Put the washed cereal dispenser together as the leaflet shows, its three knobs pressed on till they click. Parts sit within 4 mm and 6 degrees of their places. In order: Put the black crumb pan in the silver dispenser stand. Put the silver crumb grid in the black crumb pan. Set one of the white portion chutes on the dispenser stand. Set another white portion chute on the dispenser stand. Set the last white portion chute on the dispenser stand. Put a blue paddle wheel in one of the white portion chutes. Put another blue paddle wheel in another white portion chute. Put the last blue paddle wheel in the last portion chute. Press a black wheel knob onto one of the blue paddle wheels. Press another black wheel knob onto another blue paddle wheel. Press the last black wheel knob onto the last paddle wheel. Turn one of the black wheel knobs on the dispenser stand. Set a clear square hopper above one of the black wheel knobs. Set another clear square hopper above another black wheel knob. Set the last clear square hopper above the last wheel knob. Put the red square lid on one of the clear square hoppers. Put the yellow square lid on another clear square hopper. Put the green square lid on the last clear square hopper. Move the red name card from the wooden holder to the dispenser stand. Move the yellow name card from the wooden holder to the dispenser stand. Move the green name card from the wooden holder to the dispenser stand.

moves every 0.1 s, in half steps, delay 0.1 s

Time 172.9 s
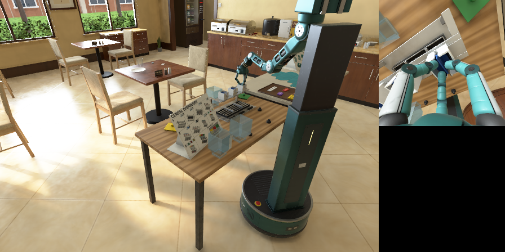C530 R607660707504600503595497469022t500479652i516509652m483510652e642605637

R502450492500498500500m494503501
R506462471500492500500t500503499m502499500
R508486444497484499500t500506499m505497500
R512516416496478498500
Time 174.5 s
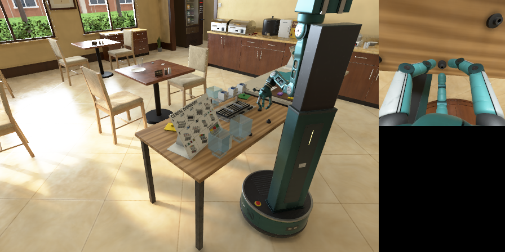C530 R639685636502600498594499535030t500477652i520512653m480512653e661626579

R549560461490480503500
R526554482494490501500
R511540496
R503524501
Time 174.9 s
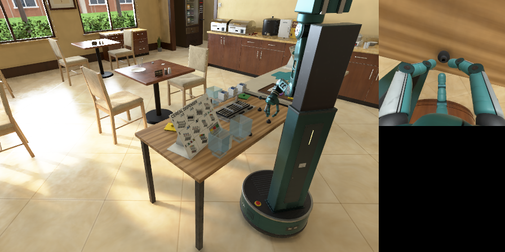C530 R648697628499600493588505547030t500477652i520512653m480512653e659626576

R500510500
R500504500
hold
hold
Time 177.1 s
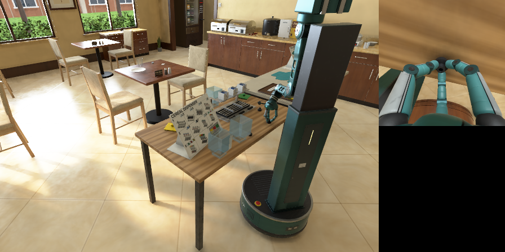C530 R648706629501600493588503547018t500483653i515509654m486508654e660626579

Rt500515492i480488488m517490489
Rt500515492i478487486m519489488
Rm518490490
Rt500514493
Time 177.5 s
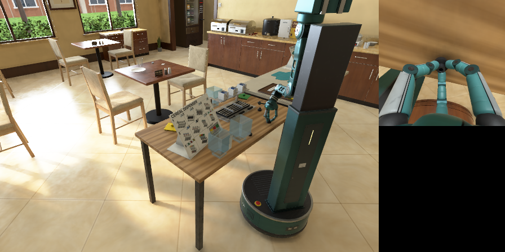C530 R648706629501600493588503547015t500484652i515509653m487507652e660626579

Ri478487486
R500498500
R500484500
R498470501501500502500
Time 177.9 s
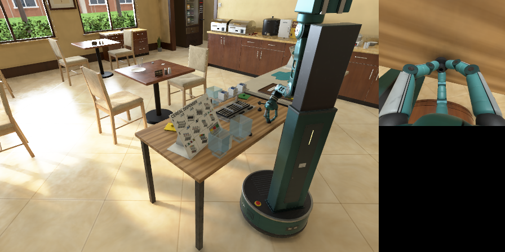C530 R648706629501600493588503547015t500484652i515509653m487507652e660626579

R493466500503494505500
R486470499506486513500
R475482497512474523500
R465496496518464534500
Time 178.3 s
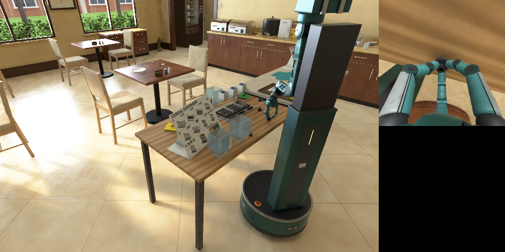C530 R646700629496600496585506552015t500484652i515509653m487507652e659626577

R457504495523458538500
R454508497524458537500
R453508496526458536500
R454506497529458536500i478486485m518491490
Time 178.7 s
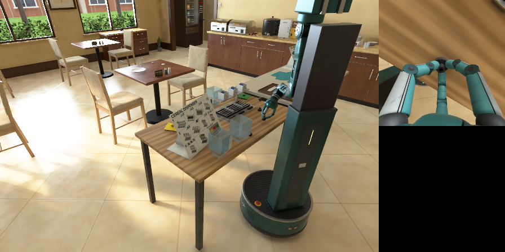C530 R637700628470595507563515576015t500484652i515509653m487507652e659626576

R454502497530460538500i478486485m518491490
R456498496532460537500i478486485m518491490
R460494496532460534500i478486485m518491490
R465492496534462533500i478486485m518492490
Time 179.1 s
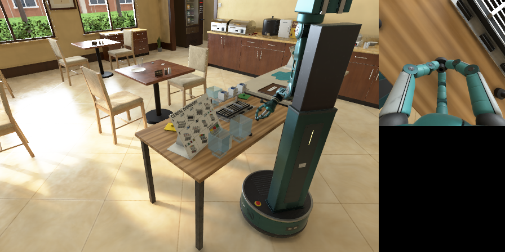C530 R626700627441580513532508594015t500484652i515509653m487507652e659626578

R466492495537464534500i478486485m518492490
R468494494541466534500i478486485m518492490
R469500495544470534500t501514493i478486485m518492490
R472506496545474531500t501514493i478485485m518492490
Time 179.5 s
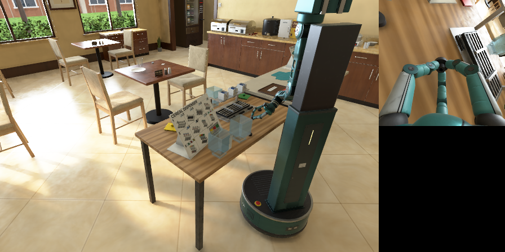C530 R617698626420558514506485599015t500484652i515509653m487507652e660626580

R476514496542480526500t501514493i478485485m518492490
R481524495534486522500t501514493i478485485m518492490
R488528500520494514500t501514493i478485485m518492490
R496528500507498503500i478485485m518492491
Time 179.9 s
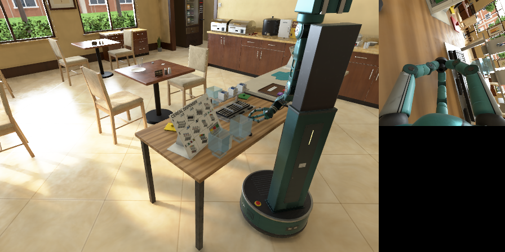C530 R612700625408535515497456590015t500484652i515509653m487507652e660626586

R500518500i478485485m518492491
R502508499t501514494i478485485m518492491
Rt501514493i478485484m518492490
R500500500t501514493i478485484m518493490
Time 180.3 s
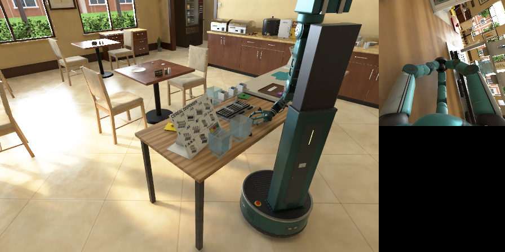C530 R611704626407533515497453588015t500484652i515509653m487507652e661626591

Rt501514493i478485484m518493490
Rt501514493i478485484m518493490
R500502500501500502500t501514493i478485484m518493490
R500508500502500503500t501514493i478485484m518493490
R501512502500500504500t501514493i478484484m518493490
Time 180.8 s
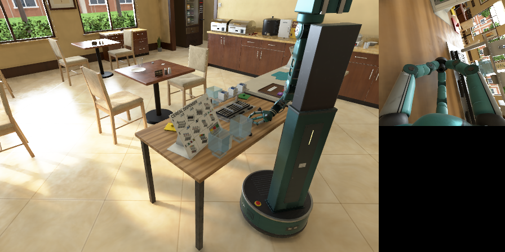C530 R611705625407533515497453588015t500484652i515509653m487507652e661626591

R501514502500500507500t501514493i477484484m518493490
R501512502501500506500t501514493i477484484m517493490
R500506500t501514493i477484484m517493491
Rt501514493i477484484m517493491
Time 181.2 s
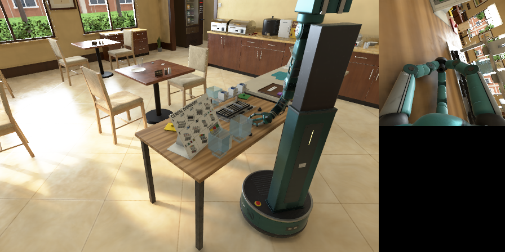C530 R611707626405528515500452588015t500484652i515509653m487507652e662625600

Rt501514493i478484484m517493491
Rt501514493i478484484m517494491
R500502500498500501500t501510495i483488489m513495494
Rt500504498i494496497m505498498
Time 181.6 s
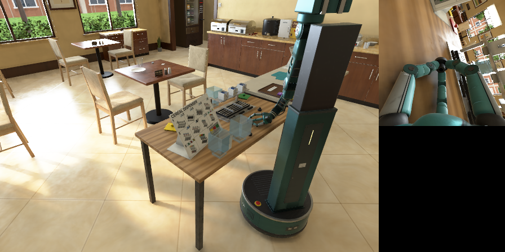C530 R611707626405528515500451587015t500484652i515509653m487507652e662625601

Rt500499500i501500500m499500500
Rt500499500i501501500m499501500
Rt500498500i502501500m499501500
Rt500498500i502501500m498501500
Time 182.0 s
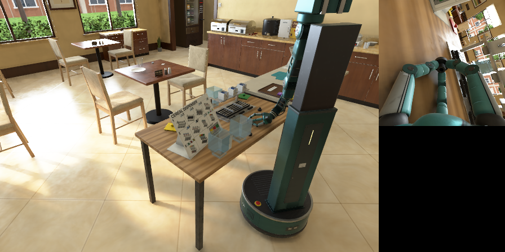C530 R611708626405528515500452588018t500483652i516509653m486508652e662624603

Rt500496500i504502500m496503500
Ri503502499
Ri502501499m497502500
Rt500499500
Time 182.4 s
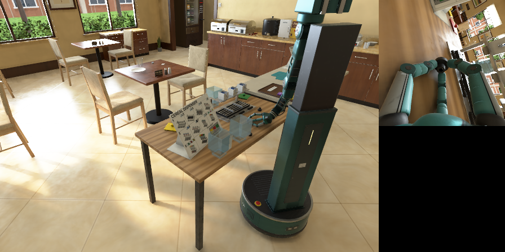C530 R611708626405528515500452588025t500479652i519511653m483510652e662624603

Rm497502500
hold
Rm497502501
Rm496502501
hold
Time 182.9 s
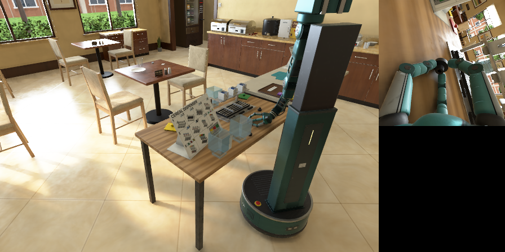C530 R611708626405528515500452588027t500478652i520511652m482510651e662624602

R503500501t500496500i502501500m493504501
R515494498t500492500i506504500m488507501
R527488495m487508501
R530486496502498496500m489507501
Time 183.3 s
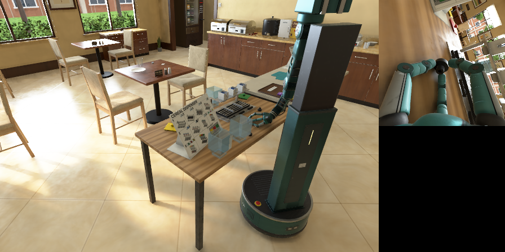C530 R613707625405528515500452588034t500474652i522513652m478513652e662625601

R525486499508494493500t500498500m496502500
R513490502515486482500m503499500
R502492503523476472500m505497500
R497494507529468466500
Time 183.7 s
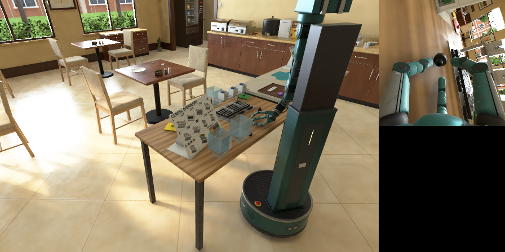C530 R618705625407535512491447585047t500470652i526515653m469518653e661626590

R493494509531462463500
R490494511531460463500
R489494509528458465500
R489494509526454466500
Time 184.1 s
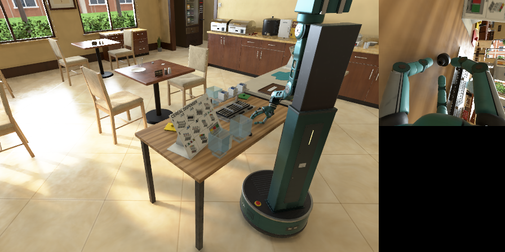C530 R617704626419559498453438563044t500470652i526515653m473515653e660626582

R489492509525452468500
R485492507525452468500
R484494505524452467500
R483494503523452468500
